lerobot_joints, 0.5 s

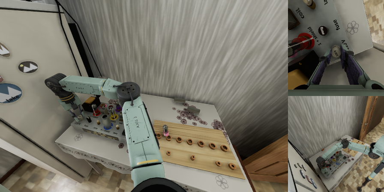R joints -28 102 -91 74 -78 93 -146, 476 555 89, 0 -1 -100, -93 37 0, 25. Torso joints 574. Base. Head 20 38. Camera 237 30 566, 74 27 -62, 34 -94 0
{"j1.pos": -28.4, "j2.pos": 101.5, "j3.pos": -91.0, "j4.pos": 73.9, "j5.pos": -78.4, "j6.pos": 92.7, "j7.pos": -146.1, "grip.pos": 21, "t1.pos": 574.1, "forward.pos": 0.0, "left.pos": 0.0, "turn_left.pos": 0.0, "pan.pos": 20.1, "tilt.pos": 38.0}

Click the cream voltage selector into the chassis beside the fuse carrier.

{"j1.pos": -28.3, "j2.pos": 101.0, "j3.pos": -91.2, "j4.pos": 74.1, "j5.pos": -78.7, "j6.pos": 92.1, "j7.pos": -146.0, "grip.pos": 13, "t1.pos": 573.3, "forward.pos": -0.1, "left.pos": 0.1, "turn_left.pos": 0.0, "pan.pos": 20.1, "tilt.pos": 38.0}
